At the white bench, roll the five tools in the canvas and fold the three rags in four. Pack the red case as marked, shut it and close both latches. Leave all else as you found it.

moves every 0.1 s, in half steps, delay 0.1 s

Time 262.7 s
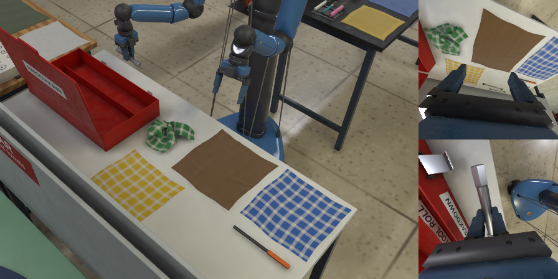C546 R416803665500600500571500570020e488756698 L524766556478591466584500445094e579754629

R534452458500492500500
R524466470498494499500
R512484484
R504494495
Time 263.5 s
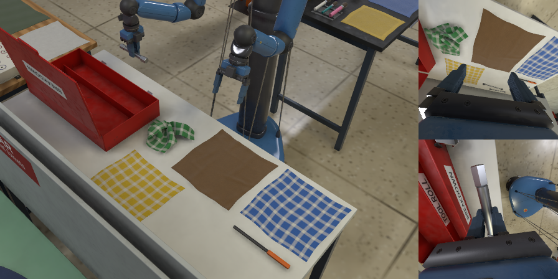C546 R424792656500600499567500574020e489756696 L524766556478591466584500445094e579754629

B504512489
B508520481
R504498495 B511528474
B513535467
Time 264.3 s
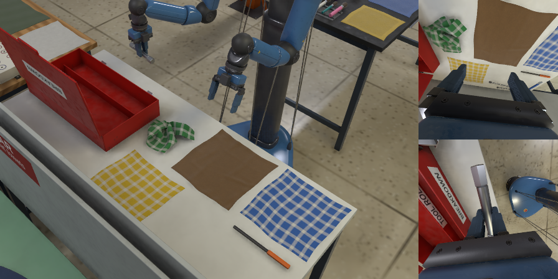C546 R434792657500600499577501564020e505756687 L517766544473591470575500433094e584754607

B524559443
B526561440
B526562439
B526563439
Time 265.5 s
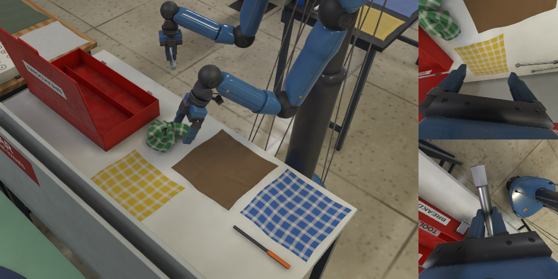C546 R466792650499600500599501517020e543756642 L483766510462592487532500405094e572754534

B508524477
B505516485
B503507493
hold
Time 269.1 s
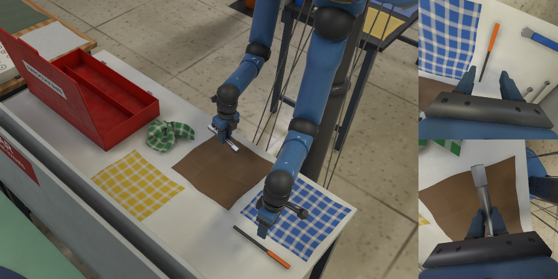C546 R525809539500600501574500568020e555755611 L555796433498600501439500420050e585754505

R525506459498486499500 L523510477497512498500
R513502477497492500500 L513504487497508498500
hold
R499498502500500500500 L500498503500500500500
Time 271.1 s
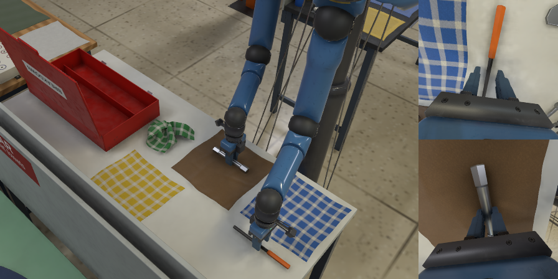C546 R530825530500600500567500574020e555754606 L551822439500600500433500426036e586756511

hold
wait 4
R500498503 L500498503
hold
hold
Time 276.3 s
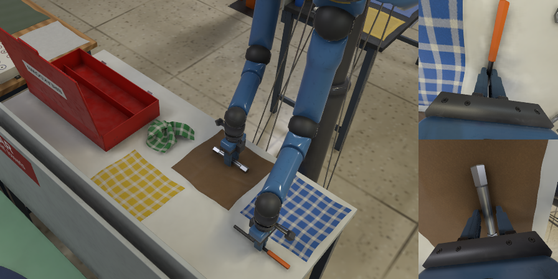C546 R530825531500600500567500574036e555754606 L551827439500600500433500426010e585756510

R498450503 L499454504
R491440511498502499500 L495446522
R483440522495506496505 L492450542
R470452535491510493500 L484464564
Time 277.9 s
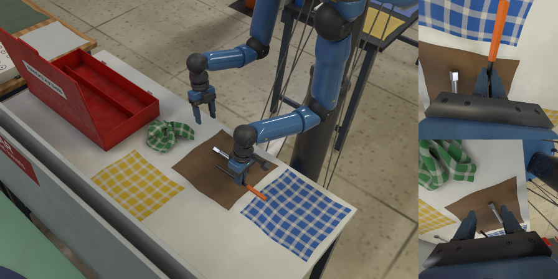C546 R504797560517594472585500553055e555757625 L535812497501600499433500426010e606757534

R469482539489508494504 L467510586
R471482536491508493500 L468510582
R473484534491506493500 L471508574
R478488528493506497500 L477506561
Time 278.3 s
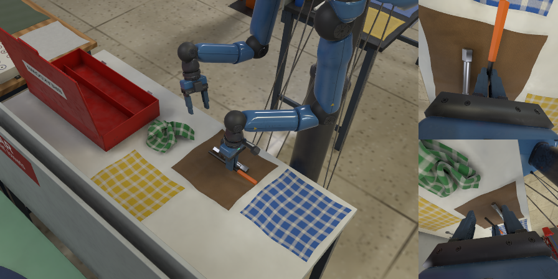C546 R497793569520590462588500548059e555757627 L528814515500600499433500426010e607757530

R484490520494504498500 L481506546
R491494511497502498500 L490502525
L497500507
L500500500
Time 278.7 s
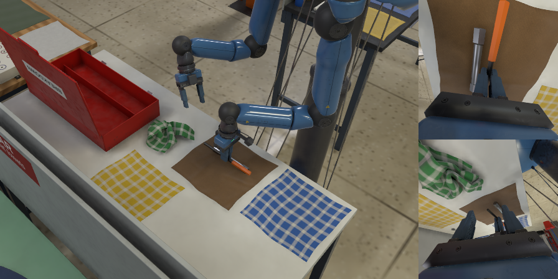C546 R493791574522588457589500545059e553757627 L524815526500600500433500426010e604757528

hold
hold
hold
hold
R501500498
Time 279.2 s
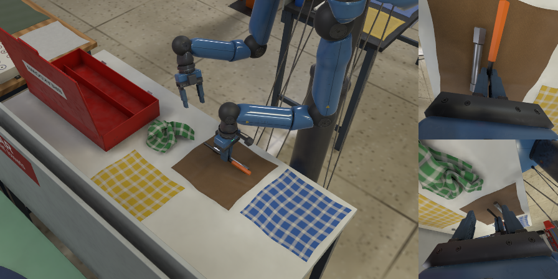C546 R493791573522588457589500545059e553757627 L524815526500600500433500426010e604757528

hold
hold
hold
L498518503
L498540506
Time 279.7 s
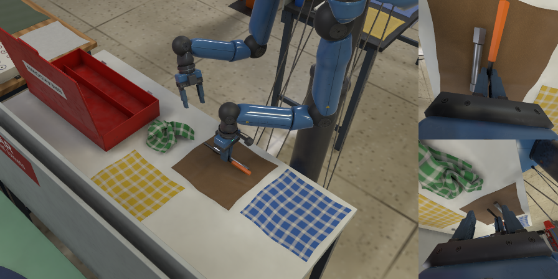C546 R493791573521588457589500545059e553757627 L524816526500600500433500426010e604757528

L497546507
L497542507
L498524503
L500506500
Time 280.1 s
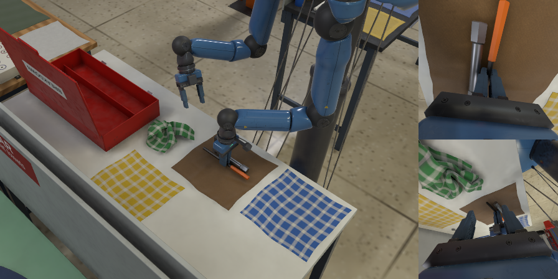C546 R493791573522588457589500545059e553757627 L524825527500600500433500426010e603757528

L500498500
hold
L500498500500500500510
L500498500500500500508
hold
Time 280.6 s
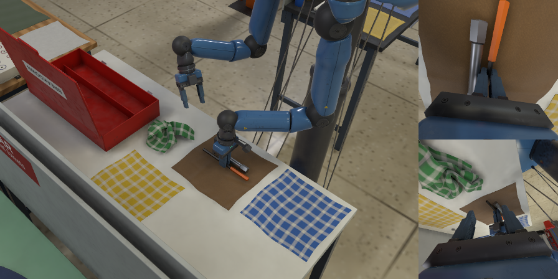C546 R493791573522588457589500545059e553757627 L524826527500600500433500426010e603757528

hold
hold
hold
hold
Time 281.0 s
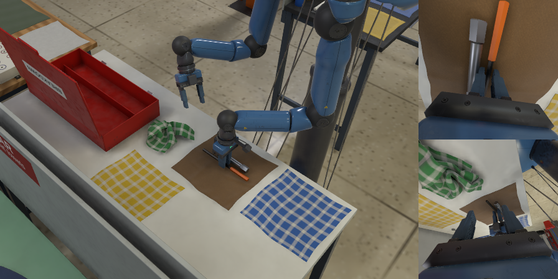C546 R493791573522588457589500545059e553757627 L523826527500600500433500426018e603757528

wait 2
R500498503 L500476500
R502498507502502501500 L498452496
R503498510503504502500 L491444480
R503498512504504501500 L481446459500500500504
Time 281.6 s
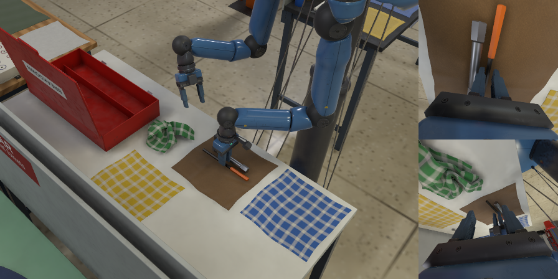C546 R493791574521588457590500544059e554757627 L523821527500600500433500426018e603757528

R503496512503504500500 L470456438
R503496512502504501500 L466468424500500500506
R503498512503504502500 L462470419
R501498511504506501500 L462470419498500499500
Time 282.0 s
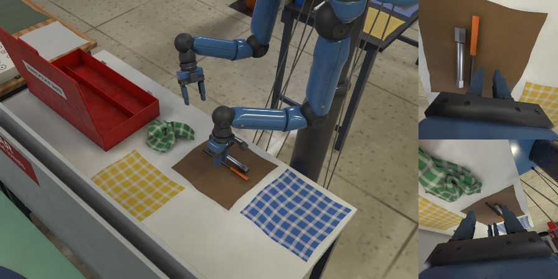C546 R494790577519589459591500541059e556757628 L517811514500600501433500426024e596758528

R503498512 L464470420
R504498514503504500500 L462470419498500499504
R503496512503504502500 L464470420
R503496512503504502500 L464470420
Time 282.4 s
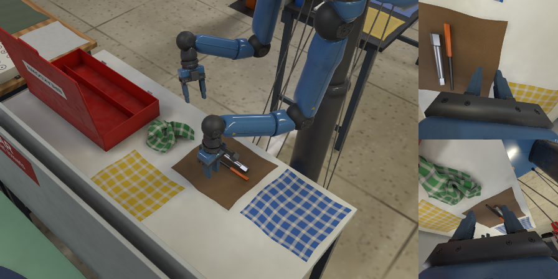C546 R495790579517590460593499538059e557758629 L509804496500600500433501426028e583757523

R503498512503504500500 L462470419
R503498512503504500500 L462470419499500502503
R503496512503504502500 L464470420499502502500
R503496512503504502500 L464470420500504500500
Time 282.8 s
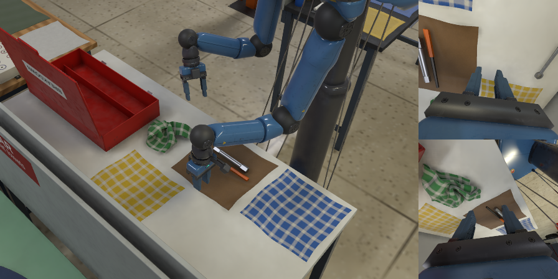C546 R495789582515591462594499535059e559758630 L501798478500600500433500426031e570754515

R504498514504504501500 L463470422500504500500
R503498512504504501500 L461470420499504502500
R503496512502504501500 L462470419497506500500
R503496512502504501500 L464468420498506499504
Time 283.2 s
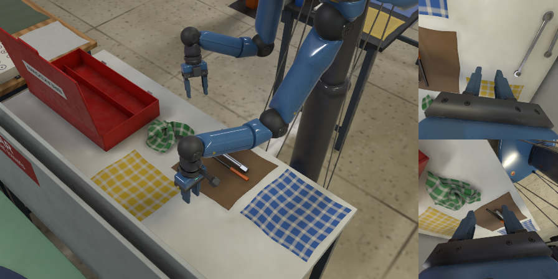C546 R496789585512592464595500532059e561758630 L492791460500600501430500428031e558747503

R503498512504504501500 L464468420500504500500
R504498514504506501500 L464470420499504502500
R503498512 L466472424499504502500
R501498511502504501500 L470474432
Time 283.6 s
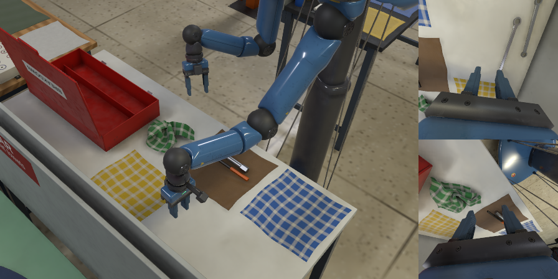C546 R496788588510593466596500528059e563758631 L484784442500600500427501431035e546735490

R503496510 L474478446499502502500
R502498507503502500500 L480482458499504502500
R502500504 L490490477
hold
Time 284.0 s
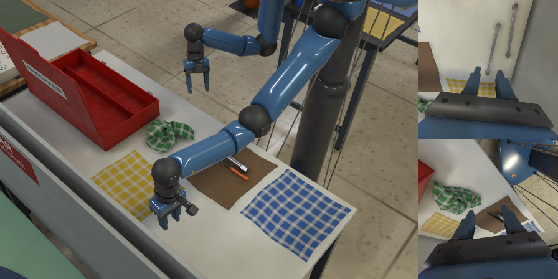C546 R497788590509594467597500526059e564758631 L478780429500600500426500433035e539723481

hold
hold
hold
R500502500 L499502502
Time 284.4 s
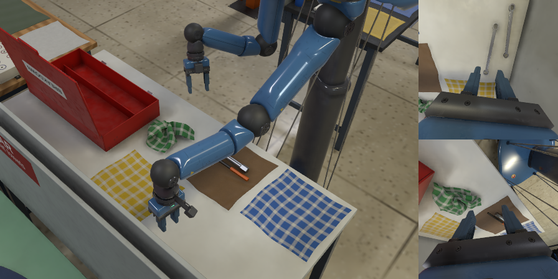C546 R497788590509594467597500526059e564758631 L478779428500600500425500433035e539722480

R500512500e500514500 L500512500e498512499
R500526500e500530500 L500526500e498528499
R500538500e502540501 L500540500e500538500
R500548500e504540501 L500548500e500540500
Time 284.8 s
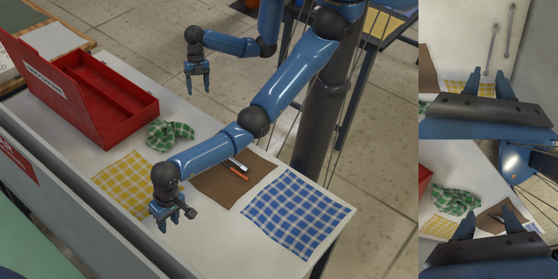C546 R497791590509594467597500526059e564761631 L478783428500600500425500433035e539725480

R500548500e504540501 L500548500e500538500
R500542500e502540501 L502542501e500538500
R500538500e502540501 L502536501e500538500
R500536500e502538501 L502536501e500538500
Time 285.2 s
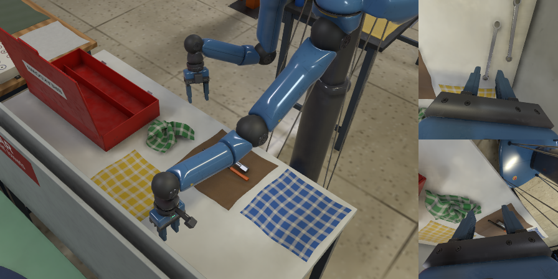C546 R497801590509594467597500526059e565770631 L478793428500600500425500433035e539734480

R500534500e500538500 L500534500e498536499
R500538500e502538501 L500538500e498536499
R500536500e502538501 L500536500e498536499
R502536501e502538501 L500536500e500536500
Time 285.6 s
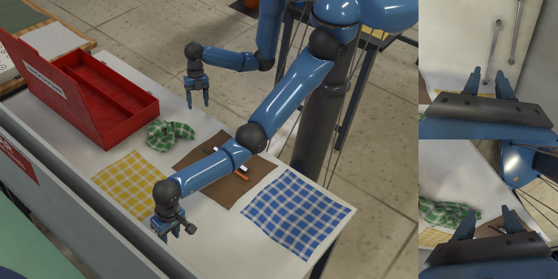C546 R497810590509594467597500526059e565778631 L478802428500600500425500433035e539742480

R500536500e500538500 L500534500e498538499
R500534500e500540500 L502534501e500538500
R500528500e498538499 L500528500e500538500
R500516500e497530500 L500516500e498528499
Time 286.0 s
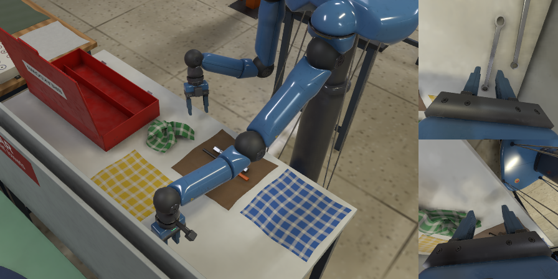C546 R497818590509594467597500526059e565787631 L478810428500600500425500433035e539751480

hold
hold
hold
hold
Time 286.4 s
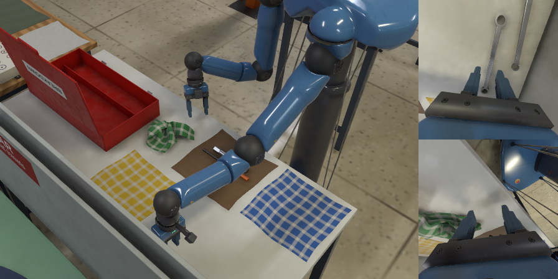C546 R497820590509594467597500526059e564790631 L478812428500600500425500433035e539754480

hold
L500530497
L497558495500500500497
L497566495
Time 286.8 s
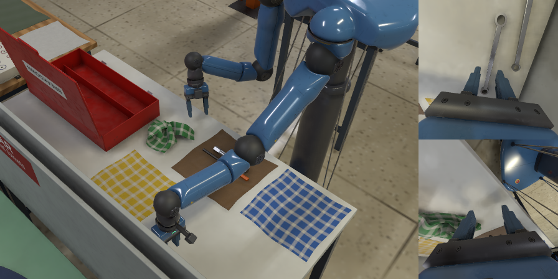C546 R497820590509594467597500526059e564790631 L478814428500600500425500433035e539754480

L496560492
L498538496
hold
hold
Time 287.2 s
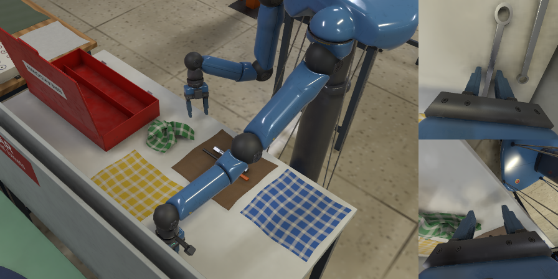C546 R497820590509594467597500526059e564790631 L477827427500600500425500433032e536748477

L500498500
hold
hold
L500500500500500500468
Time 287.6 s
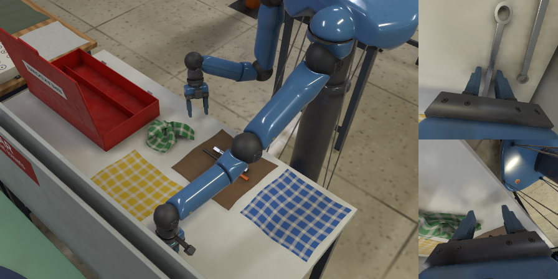C546 R497820590509594467597500526059e564790631 L477827427500600500425500433032e536748477

hold
hold
hold
hold
hold
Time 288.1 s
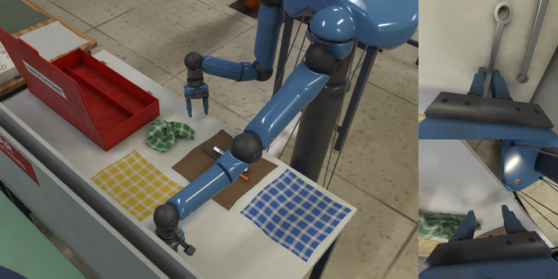C546 R497820590509594467597500526059e564790631 L477827427500600500425500433014e536748477

hold
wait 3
L502476501
L504452508
L511450524
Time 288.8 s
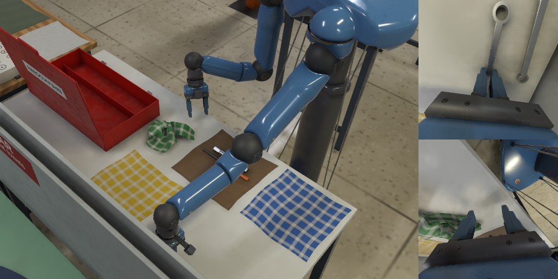C546 R497820590509594467597500526059e564790631 L477825427500600500425500433013e537750478

L521460545499500502500
L531476563496498502500
L538492577495498503500
L541500584496498505500
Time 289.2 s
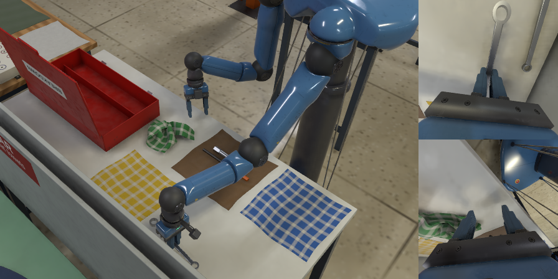C546 R497820590509594467597500526059e564790631 L481816436498600498426498433013e544764487

L541502584498498503500
L540502581498496503500
L540502581496496505500
L539502582496498505500
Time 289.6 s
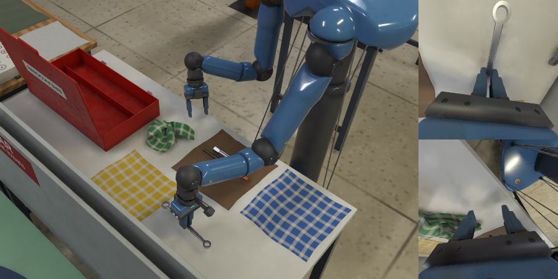C546 R497820590509594467597500526059e564790631 L490816454495600495428493431013e557778501

L539502582496498505500
L539500582496498505500
L539500582498498503500
L539502582499498502500
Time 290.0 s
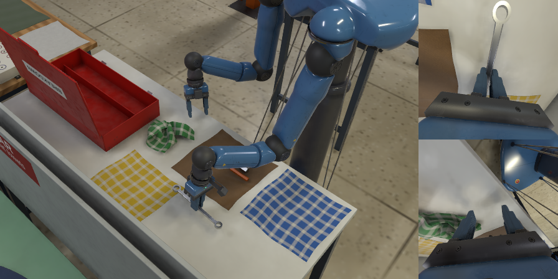C546 R497820590509594467597500526059e564790631 L499816473491599491429487431013e570786514

L539502582499498502500
L539502582500498500500
L539502582500496500500
L539502582
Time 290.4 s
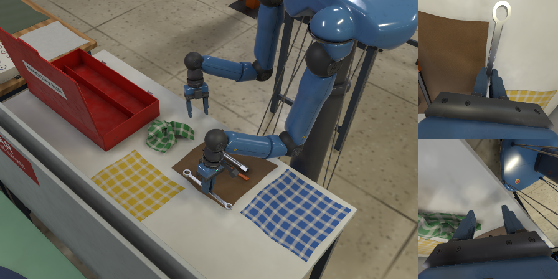C546 R497820590509594467597500526059e564790631 L508817491490599490430486430013e583789523

L541500584500498500500
L541500584500498500500
L539502582
L536502577502498501500
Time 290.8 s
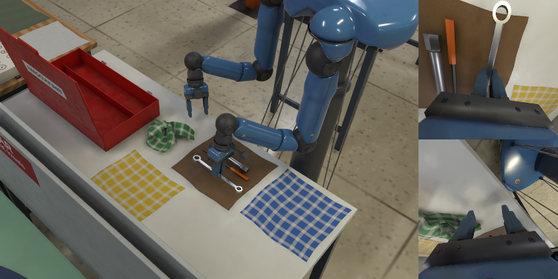C546 R497820590509594467597500526059e564790631 L517817510490599488432485428013e596790528

L533502570
L528510555500498500500
L522518540
L511514522
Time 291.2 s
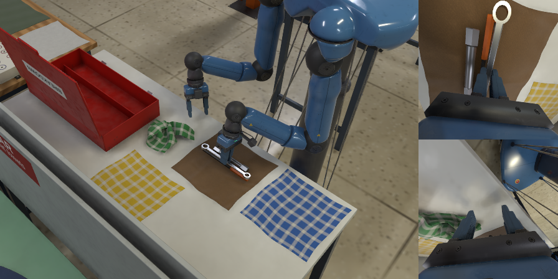C546 R497820590509594467597500526059e564790631 L524818525489599488433484427013e605790527

L502504507
hold
hold
L503500502
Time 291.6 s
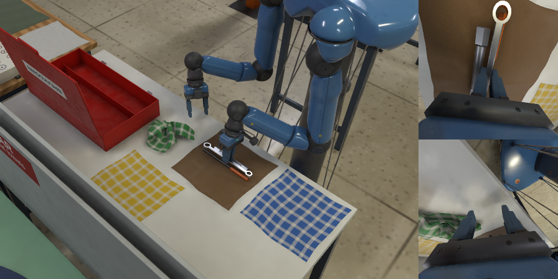C546 R497820590509594467597500526059e564790631 L526820528490599488434484427013e607789526

L503500505
hold
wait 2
L500500500500500500510
hold
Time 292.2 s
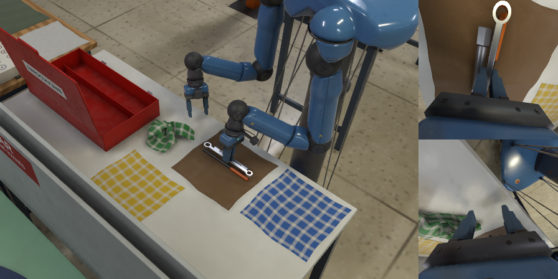C546 R497820590509594467597500526059e564790631 L526820528490599488433484427013e607789526

hold
hold
hold
hold
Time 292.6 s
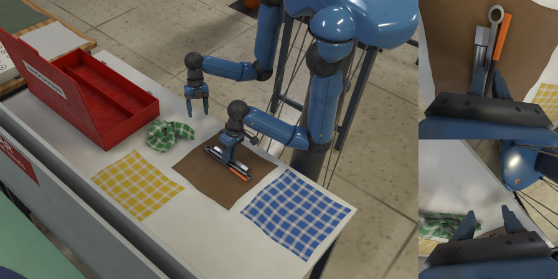C546 R497820590509594467597500526059e564790631 L526820528490599488433484427023e607789526

hold
hold
L499482492498500503500
L493468477495500506500
L482476449496498505500
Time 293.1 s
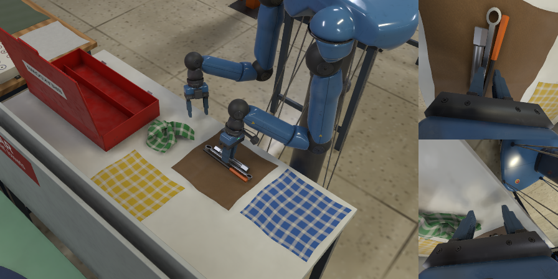C546 R497820590509594467597500526059e564790631 L526818527488598487434482427023e607789526

L472490423498496503500
L469494411
L468494408497498500500
L467494410496496502500
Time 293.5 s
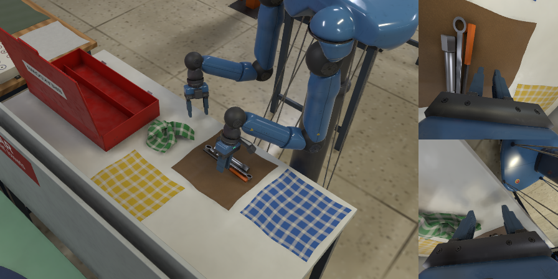C546 R497820590509594467597500526059e564790631 L520815510486598485436480426023e602790528

L467496410
L467496410496498502500
L467494410496498502500
L467494410496496502500
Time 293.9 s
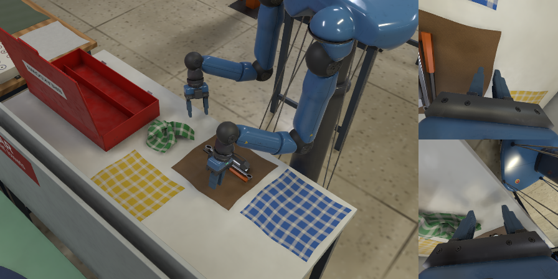C546 R497820590509594467597500526059e564790631 L513814490485597483437478425023e591790526

L468496408
L468496408499498502500
L467494410498498503500
L467496410496496502500
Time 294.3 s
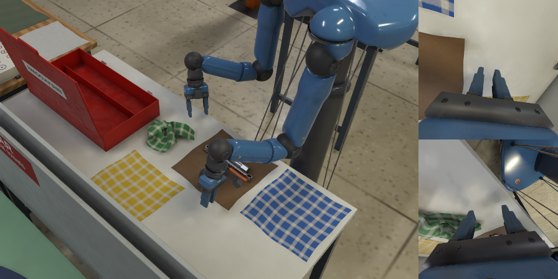C546 R497820590509594467597500526059e564790631 L506813470485597482439476424023e579789519

L469498411
L469502411
L467506413
L467506413
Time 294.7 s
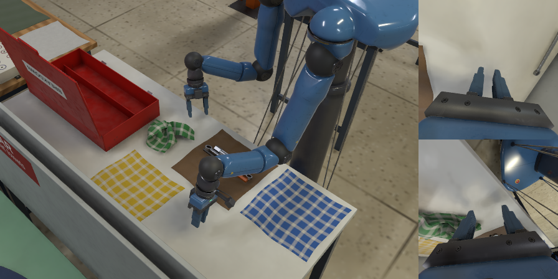C546 R497820590509594467597500526059e564790631 L499814449485597480441475424023e568784508

L469506411
L469506411
L467506413
L467506413
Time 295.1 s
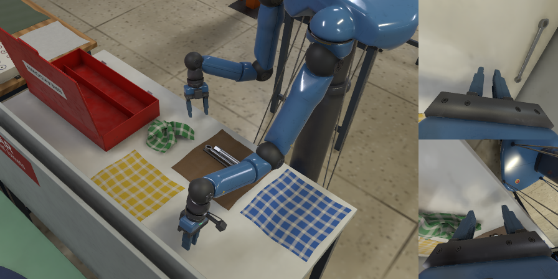C546 R497820590509594467597500526059e564790631 L492815430485597480440475424023e559777496

L467508413
L468506418
L470504425
L476504440
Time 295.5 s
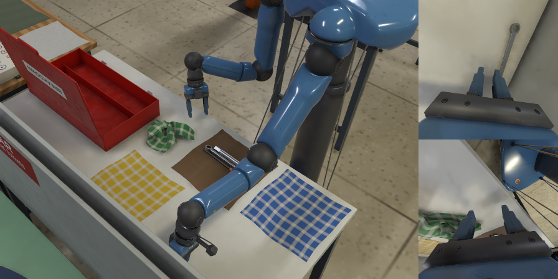C546 R497820590509594467597500526059e564790631 L485817411485597480440475424023e550764482

L482502455
L490500477
hold
L500500500
